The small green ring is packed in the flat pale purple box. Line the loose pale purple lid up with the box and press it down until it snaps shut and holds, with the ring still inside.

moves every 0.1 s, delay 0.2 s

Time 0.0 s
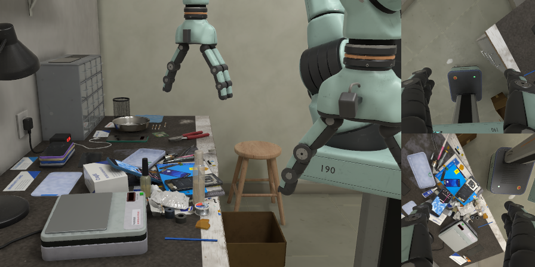C516 R497546519500600500585500447152t500408677i515590678m485590678e573442548 L550561379500600500415500553153t500592677i515409678m485409678e624449405

hold
R498501500500501500500t500504500i500497500m500497500
R495502500500503499500t500507500i500493500m500493500
R489505501499507499500t500509500i500490500m500490500
R483508501499511498500t500510500i500490500m500490500
R478510502499515497500t500509500i500490500m500490500
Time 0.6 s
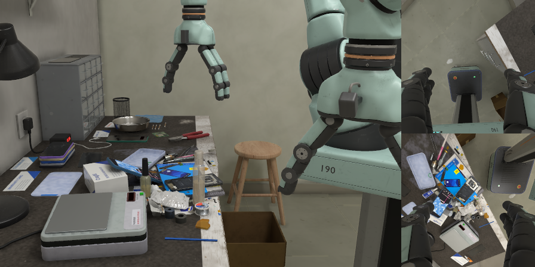C516 R495547519501600500583499444148t500414677i515584679m485584679e572442547 L550561379500600500415500553153t500592677i515409678m485409678e624449405

R474512502499518497500t500507499i500490499m500490499
R472513502499519497500t500506499i500490499m500490499
R472513502499519497500t500506500i500490500m500490500
R472513502499518497500t500507500i500490500m500490500
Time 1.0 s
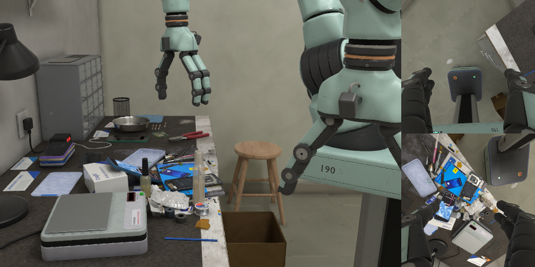C516 R484553520506600497565494424120t500426677i515569678m485569678e556439535 L550561379500600500415500553153t500592677i515409678m485409678e624449405

R474512502499518498500t500508500i500489500m500489500
R474511502499517498500t500508500i500490500m500490500
R474511503498517498500t500508500i500495500m500495500
R473512503498518498500t500508500i500496500m500496500
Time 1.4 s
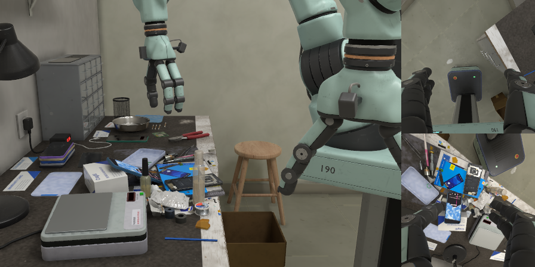C516 R472558521509599493542490410099t500435677i515556678m485556678e539439516 L550561379500600500415500553153t500592677i515409678m485409678e624449405

R472514503499519497500t500501500i500499500m500499500e462519471
R472514502499519497500t500505500i500492500m500492500e464521480
R472514503499519497500t500499500i500499500m500499500
R472513502498519498500t500503500
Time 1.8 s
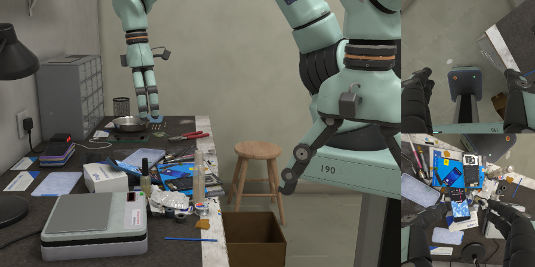C516 R462563522512599489518487403091t500440677i515554678m485554678e526444504 L550561379500600500415500553153t500592677i515409678m485409678e624449405

R472513502498519498500t500503500i500503500m500503500
R472512502499519497500t500504500
R473512503499519497500
R474513503498519497500
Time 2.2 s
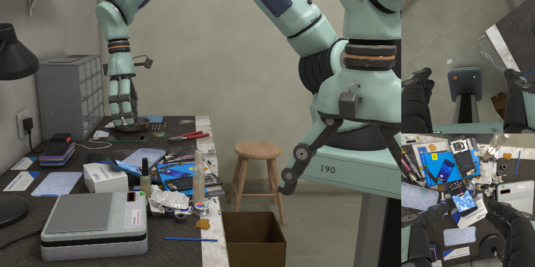C516 R449569523512598483489485402086t500444677i515552678m485552678e511455499 L550561379500600500415500553153t500592677i515409678m485409678e624449405

R475512502498519497500
R475512502499519497500
R476511502499520498500
R476511503499520498500e482526501
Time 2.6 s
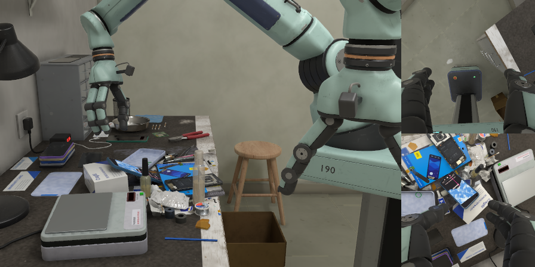C516 R438574524512597478461484409085t500445677i515553678m485553678e500467498 L550561379500600500415500553153t500592677i515409678m485409678e624449405

R476511503498519497500e483528502
R476512501498519497500e484528504
R476512502499519497500
R476511503499519497500
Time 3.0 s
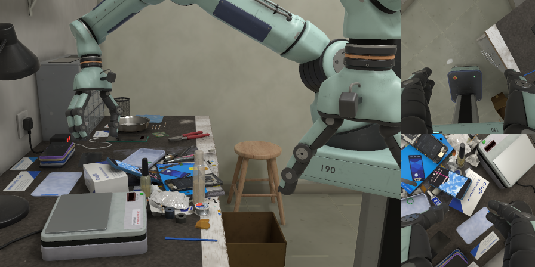C516 R426580525510595472433485427085t500445677i515553678m485553678e490483499 L550561379500600500415500553153t500592677i515409678m485409678e624449405

R476511503499519498500
R476512502498519498500
R476511502498519497500
R475511503499519497500
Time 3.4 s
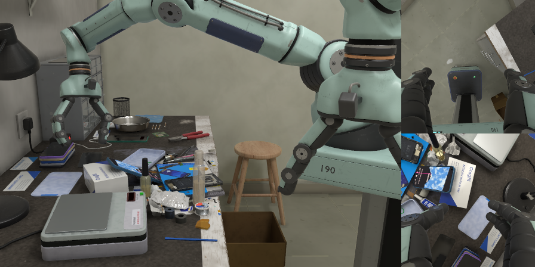C516 R417584526506595469416488446085t500445677i515553678m485553678e485492502 L550561379500600500415500553153t500592677i515409678m485409678e624449405

R474512503499520498500
R475512502499519498500
R477510502498517498500
R481509502499514499500
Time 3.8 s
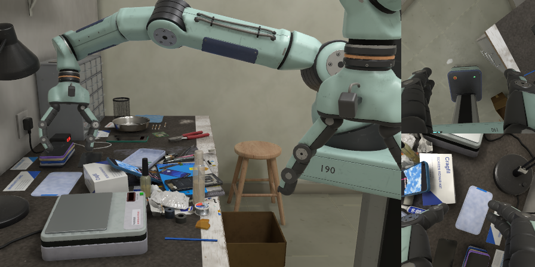C516 R406589527502594465404492473085t500446677i515553678m485553678e481505508 L550561379500600500415500553153t500592677i515409678m485409678e624449405

R487506501499510499500
R492503500499506500500
R496501501
hold
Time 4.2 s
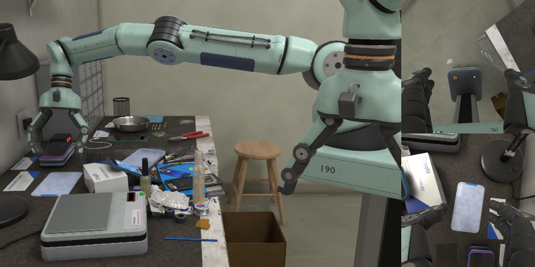C516 R399593527498593464401495491085t500446677i515553678m485553678e480516514 L550561379500600500415500553153t500592677i515409678m485409678e624449405

hold
R500503500
R499508500
R499516500500501500500
R498522499
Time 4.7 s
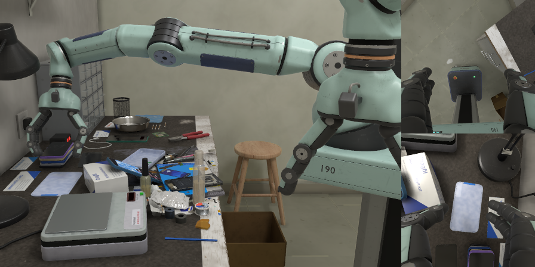C516 R398593527497593464400494492085t500446677i515553678m485553678e480517516 L550561379500600500415500553153t500592677i515409678m485409678e624449405

R498527499501502500500
R497528500
R498525499
R498521500500501500500
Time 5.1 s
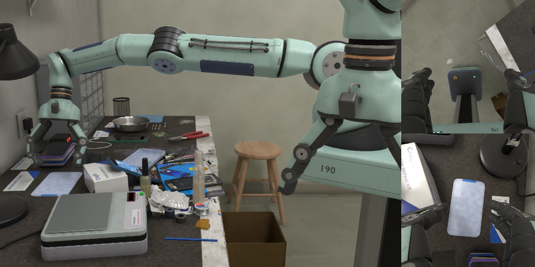C516 R397602527497593464400494494085t500446677i515553678m485553678e480523516 L550561379500600500415500553153t500592677i515409678m485409678e624449405

R499516500
R500511500
R500506500
R500506500
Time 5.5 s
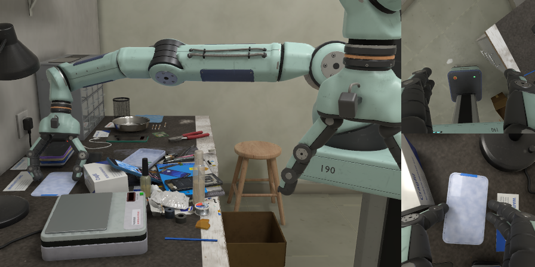C516 R397612527497593465400495495085t500446677i515553678m485553678e480530519 L550561379500600500415500553153t500592677i515409678m485409678e624449405

Rt500502500i500498500m500498500
Rt500505500i500495500m500495500
Rt500509500i500491500m500491500
Rt500512500i500489500m500488500
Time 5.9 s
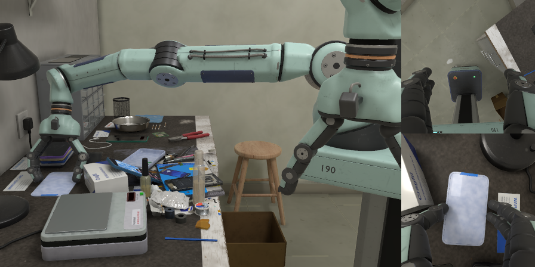C516 R397612527497593465400495495085t500445676i515552678m485553678e480531519 L550561379500600500415500553153t500592677i515409678m485409678e624449405

Rt500512500i500489500m500488500
Rt500512500i500495500m500488500
R500506500t500506500i500495500m500493500
Rt500502500i500499500m500498500
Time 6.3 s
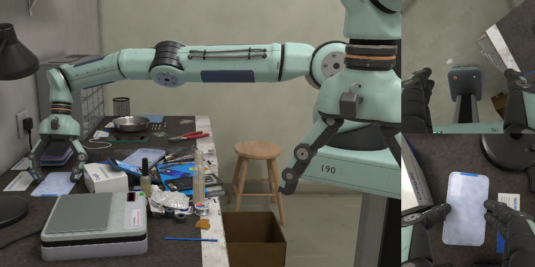C516 R397612527497593465400495495069t500453677i515541678m485547678e480531519 L550561379500600500415500553153t500592677i515409678m485409678e624449405

Rt500507499i500496499m500494500
Rt500512498i500493498m500491499
Rt500513498i500493498m500490499
Rt500513498i500495499
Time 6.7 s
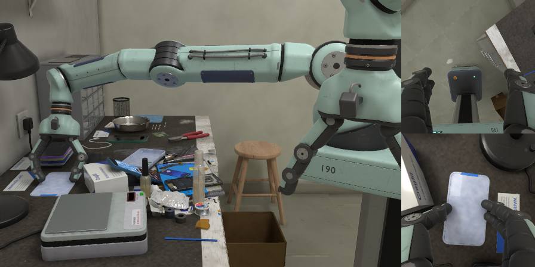C516 R397612527497593465400495495067t500453677i515537678m485547678e480531519 L550561379500600500415500553153t500592677i515409678m485409678e624449405

hold
hold
R500505500
R500504500
R500500500
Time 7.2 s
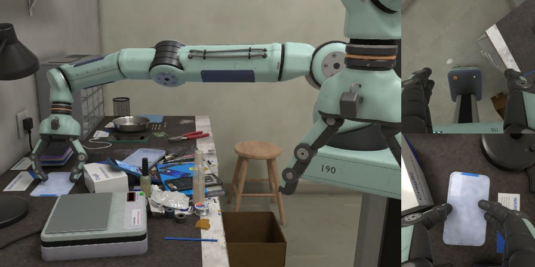C516 R397612527497593465400494495063t500454676i515531676m485548678e480531519 L550561379500600500415500553153t500592677i515409678m485409678e624449405

R500496500
R500489499
R500481499
R500474500e500486493
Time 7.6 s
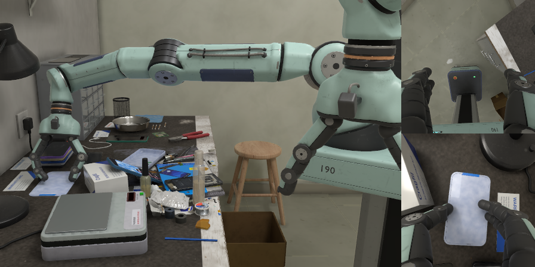C516 R397611527497593465400495495062t500456676i515531676m485550678e480530518 L550561379500600500415500553153t500592677i515409678m485409678e624449405

R500471501e500483493 Le500500500
R500472499
R501475499
R500480500
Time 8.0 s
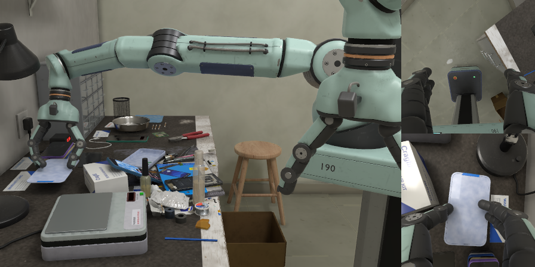C516 R396600527496593465400494495062t500456676i515531676m485550678e479523516 L550561379500600500415500553153t500592677i515409678m485409678e624448405

R501489501
hold
hold
R500500499
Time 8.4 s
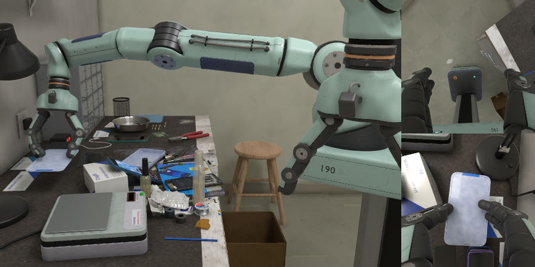C516 R397593527497593465400494495062t500456676i515531676m485550678e480519516 L550561379500600500415500553153t500592677i515409678m485409678e624449405

hold
R501500500
R504499504500501500500
R508499509500502500500
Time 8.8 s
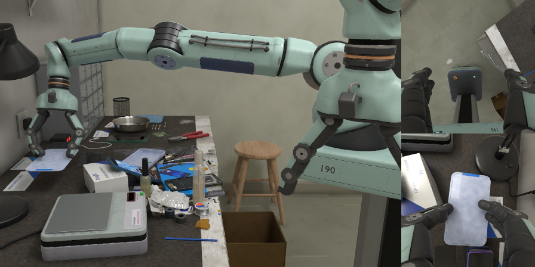C516 R396593527497593465400495495062t500456676i515531676m485550678e480519516 L550561379500600500415500553153t500592677i515409678m485409678e624449405

R515498516500503500500
R522497523500504500500
R529497529500505500500
R533498532500506500500e506474494
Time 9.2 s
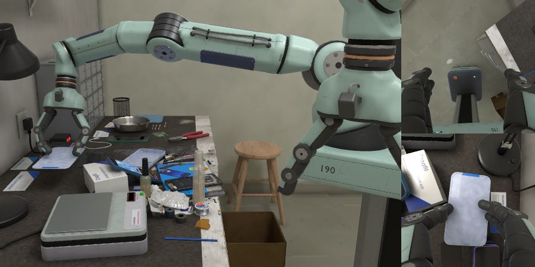C516 R401593532495593464400494499062t500456676i515531676m485550678e480514514 L550561379500600500415500553153t500592677i515409678m485409678e624449405

R535499534501506500500
R535500533501506499500
R536500532500506499500
R537502531500506499500
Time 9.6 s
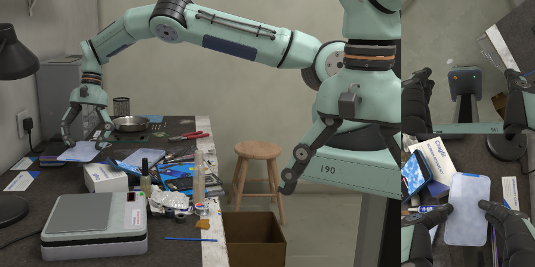C516 R415592545491593465400493507062t500456676i515531676m485550678e483502511 L550561379500600500415500553153t500592677i515409678m485409678e624449405

R538505528500506500500e505487506
R539508527500506500500e504491506
R539510526500506499500
R538511526500506499500
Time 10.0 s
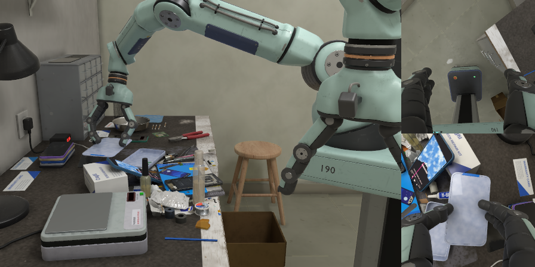C516 R432594558488593466402493517062t500456676i515531676m485550678e486494515 L550561379500600500415500553153t500592677i515409678m485409678e624449405

R535512523500505499500
R530512519500504499500
R524513514
R517512510500501500500e499506506
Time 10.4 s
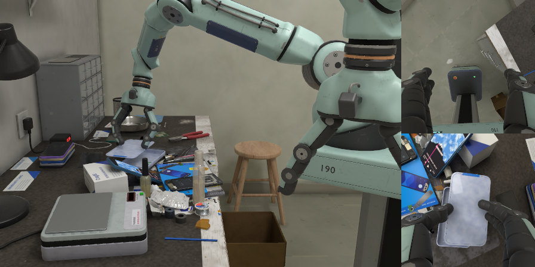C516 R447599568485593466403494525062t500456676i515531676m485550678e488492519 L550561379500600500415500553153t500592677i515409678m485409678e624449405

R511509506
R507505504
R502502502
hold
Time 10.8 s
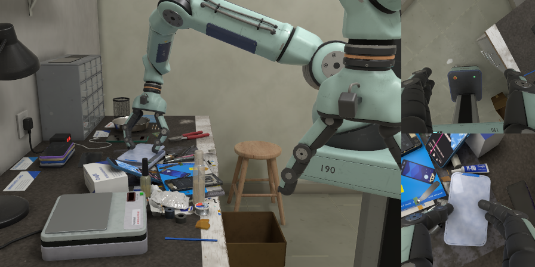C516 R454604572485593466404494526062t500456676i515531676m485550678e488493523 L550561379500600500415500553153t500592677i515409678m485409678e624449405

hold
hold
R501500500
R501502500
R500504500
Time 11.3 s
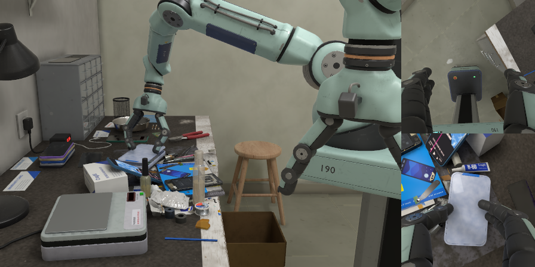C516 R454604572485593467404494526062t500456676i515531676m485550678e488494523 L550561379500600500415500553153t500592677i515409678m485409678e624449405

R500505500
R500506500
R501508500
R500509500
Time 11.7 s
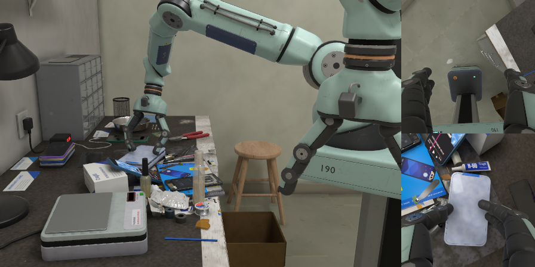C516 R454606572485593467404494526062t500456676i515531676m485550678e487495523 L550561379500600500415500553153t500592677i515409678m485409678e624449405

R500509499
R500512498
R499516498
R499518497
